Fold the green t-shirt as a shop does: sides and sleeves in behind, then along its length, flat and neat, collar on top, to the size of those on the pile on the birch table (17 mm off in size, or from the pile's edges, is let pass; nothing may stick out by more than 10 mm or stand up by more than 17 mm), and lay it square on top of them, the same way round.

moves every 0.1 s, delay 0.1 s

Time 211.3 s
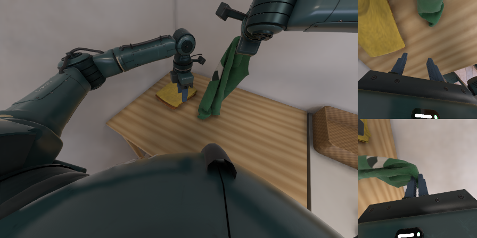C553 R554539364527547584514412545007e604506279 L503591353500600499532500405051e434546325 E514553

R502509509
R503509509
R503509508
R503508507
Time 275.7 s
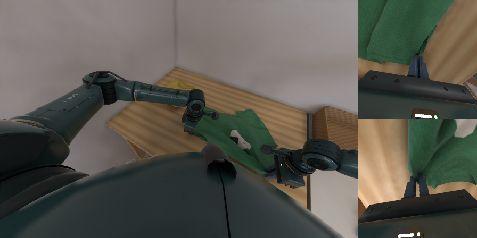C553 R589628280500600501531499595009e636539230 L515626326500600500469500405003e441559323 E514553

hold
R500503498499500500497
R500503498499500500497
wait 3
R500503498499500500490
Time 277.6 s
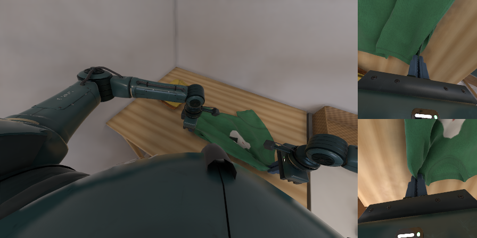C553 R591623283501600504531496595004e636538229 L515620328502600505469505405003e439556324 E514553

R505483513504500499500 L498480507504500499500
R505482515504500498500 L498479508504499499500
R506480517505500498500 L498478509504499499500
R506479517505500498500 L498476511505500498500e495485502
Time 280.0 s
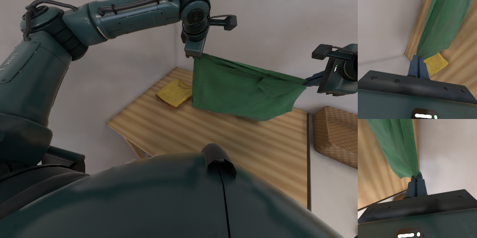C553 R609561339521574564523433571004e634525237 L519550369521574564477567429003e434524325 E514553

R505485514505500498500 L503484514506500498500
R505486513505500498500 L503486513505500498500
R504489511505500498500 L503488511505500499500
R504490509504501499500 L503489510505500499500
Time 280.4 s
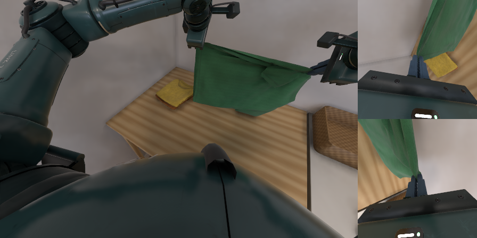C553 R611554345522569569521427565004e634524240 L521544375522568569479573435003e435522325 E514553

R503491508504501499500 L502490509504500499500
R502493507503500499500 L502492507503500499500
R502496504502500499500 L501495504
hold
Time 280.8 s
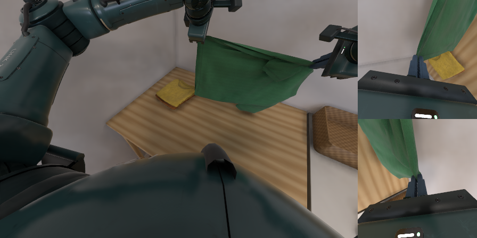C553 R612551348523565572520424562004e633523241 L522540378523564573480576439003e436521325 E514553

hold
hold
hold
hold
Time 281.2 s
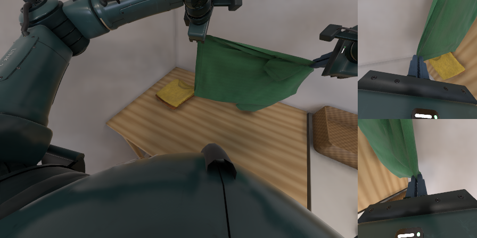C553 R612551349524564573520424561004e633523241 L522540378524564573480577439003e436521325 E514553

hold
hold
hold
hold
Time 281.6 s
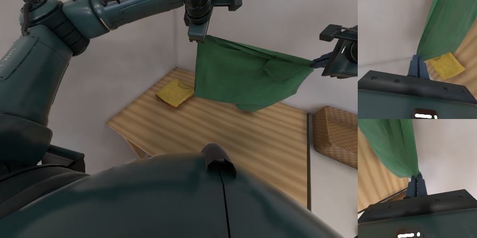C553 R612551349524564573520424561004e633523241 L522540378524564573480576439003e436521325 E514553

hold
hold
hold
hold
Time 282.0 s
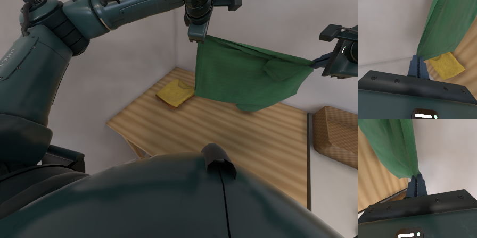C553 R612551349524564573520424561004e633523241 L522540378524564573480576439003e436521325 E514553

L500500500
hold
hold
hold
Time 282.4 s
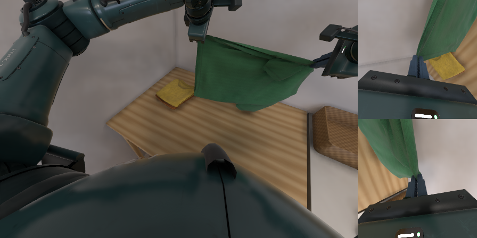C553 R612551349524564573520424561004e633523241 L522540378523564573480576439003e436521325 E514553

R500504500499500500500 L500504500
R500508500 L500508500499500500500
R500511499499500500500e500499499 L499511500
R500512498498500501500 L499512499498500501500
R500513498 L499513498498500501500e499501500
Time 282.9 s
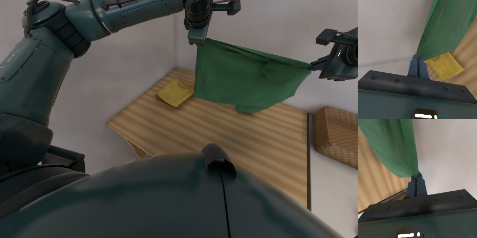C553 R612554348524566572520424562004e633523241 L522543378524565572480576438003e436523325 E514553

R500515497498500501500 L499514497498500501500
R499515497498500501500 L498515497498500501500
R499514496497500501500 L498516496497499501500
R499515495497500501500 L498516495497499501500
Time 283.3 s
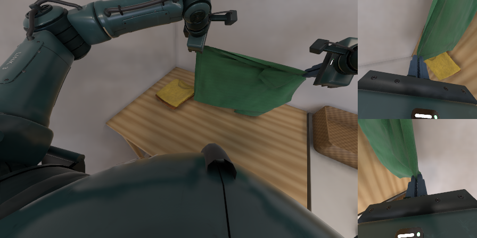C553 R612560347522568570521427565004e633524241 L521549377523568570479573436003e436524325 E514553

R498515493497500501500 L498516493497500501500
R497514491496500501500 L496516490496500501500
R496514489496500501500 L495516486495500501500
R495515486495500501500 L494516483496500502500
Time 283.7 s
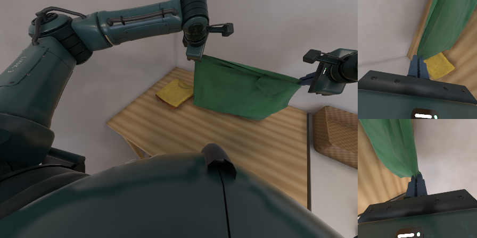C553 R611566344521572566522431569004e634526240 L520556374522572566478570432003e435527325 E514553

R495515483495500501500 L493516480496500502500
R494514480495500502500 L492517477495500502500
R493514479495500502500 L492517476494500502500
R492515479495500502500 L491518474494500502500
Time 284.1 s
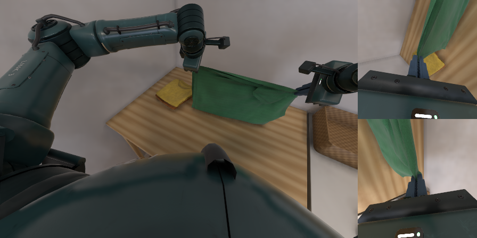C553 R609573337520577561523436573004e635528237 L518563365520576561476564427003e432530325 E514553

R493516478495501502500 L491518474495500502500
R493516479494500502500 L491519475495500502500e495504499
R493517479494500502500 L492520475494500502500e494504499
R493519480495500502500 L492522475494500502500e495505499
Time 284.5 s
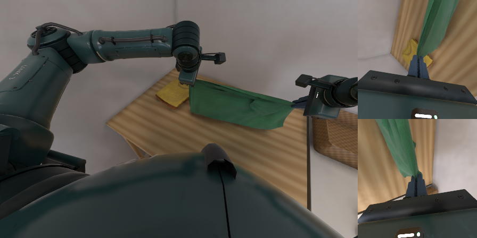C553 R606580328517582554525443578004e635530233 L514572354518581555475558423003e429533325 E514553

R494519481495500501500e501504493 L492522476494500502500e496510500
R494518481494500501500e500501496 L492521477494500502500e496511498
R493518481494500502500e500501495 L492523478495499502500e496509499
R493520481494500502500 L492524477495500502500
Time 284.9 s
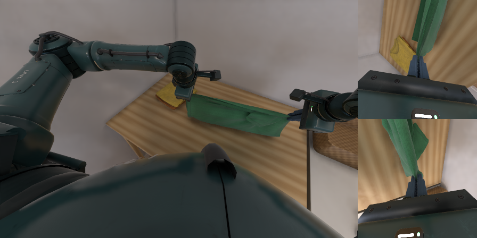C553 R603588319516586548526450582004e636532230 L511581343516586548474550418003e427537324 E514553

R494519481495500502500 L492523476494500502500
R494519481495500502500 L492522477494500502500
R494519482495500502500 L493522478495500502500
R494519482495500502500 L493522479495500502500
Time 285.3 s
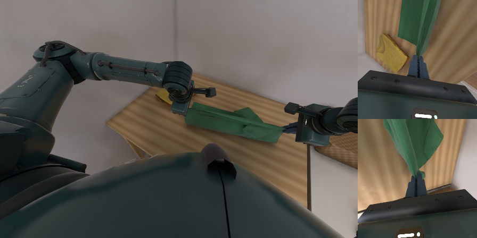C553 R600596311513590541528457586004e636533227 L507591333514590541473543414003e426541324 E514553

R494518482495500501500 L493522479495500502500
R494517483496500501500 L493521480496500502500
R494518484496500501500 L493521480496500501500
R495517484497500501500 L493520481496500501500
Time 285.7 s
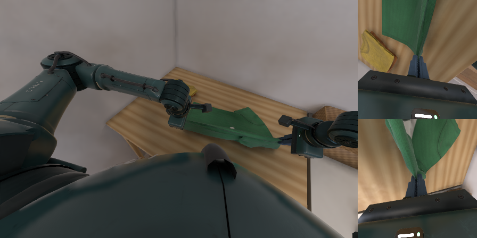C553 R598604303511593534528464589004e636535226 L504601324511593535472537411003e425546323 E514553

R495516485497500501500 L494519483497500501500
R495516486497500501500 L494518483497500501500
R495516486497500501500 L495518484497500501500
R496514487497500501500 L495517485497500501500
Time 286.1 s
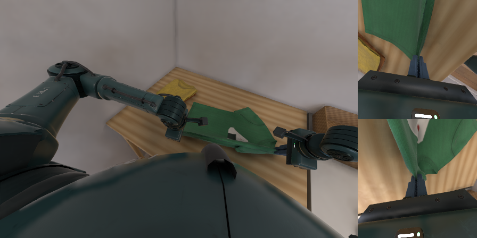C553 R595612296510595530529468590004e636537224 L502609316510595530471532410003e425551322 E514553

R496514488497500501500 L495516485497500501500
R496513489498500501500 L496514487498500501500
R496511489498500501500 L496514488498500501500
R497510490498500501500 L496512489498500501500
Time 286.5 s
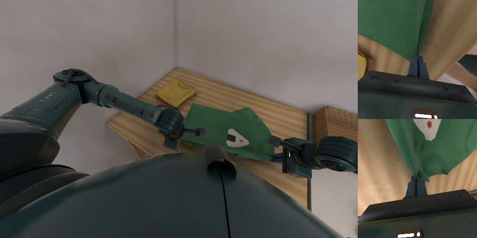C553 R594618291509596527529472591004e636538224 L500617310509596527471528409003e425556321 E514553

R497510491498500501500 L496511490498500501500e500504499
R498509493498500501500 L497510492e500503499
R498508494498500500500 L498509493499500500500e500504499
R499504496
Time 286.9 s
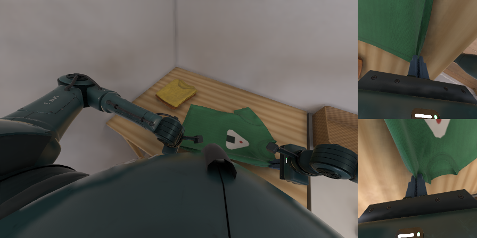C553 R592622287507597524530475592004e636539223 L498622306508597524470526408003e425559320 E514553

L499501498
R500500500 L500500499499500500500
L500500500
hold
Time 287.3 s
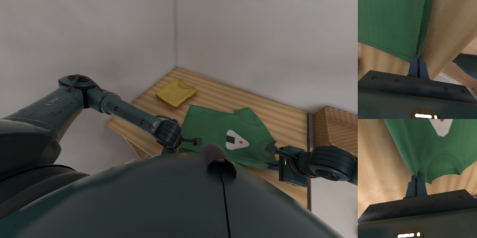C553 R592623286508597523530476592004e636539224 L498623304508597523470525408003e425559320 E514553

hold
hold
hold
R500500500500500500510 L500500500500500501510
hold
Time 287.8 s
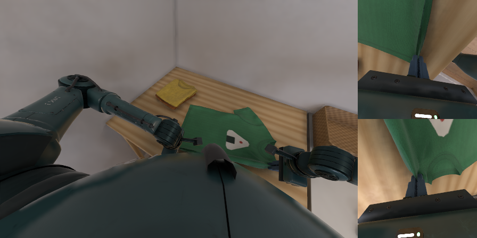C553 R592623286508597523530476592006e636539224 L498623305508597523470524408004e425559320 E514553

L500500500500500500500
R500500500500500500497
hold
hold
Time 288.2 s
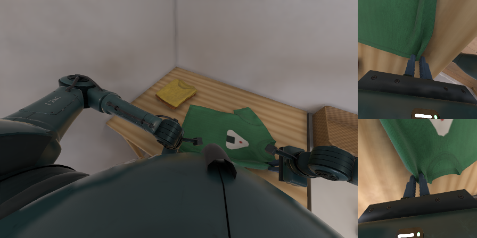C553 R592623286508597523530476592011e636539224 L498623305508597523470524408013e425559320 E514553

R500500500500500500513 L500500500500500500511
hold
hold
hold
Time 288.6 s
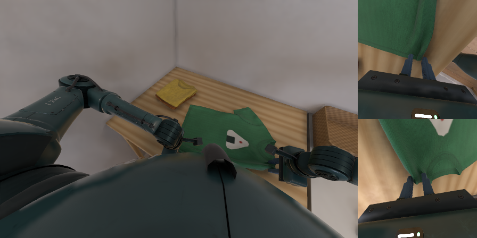C553 R592623286508597523530476592024e636539224 L498623305508597523470524408024e425559320 E514553

R500499500
R499497499 L500497499
R499494498499500501500 L499494498499500500500
R499492498499500501503 L499492498499500501503
R499491498499501500500 L499492498499500501500
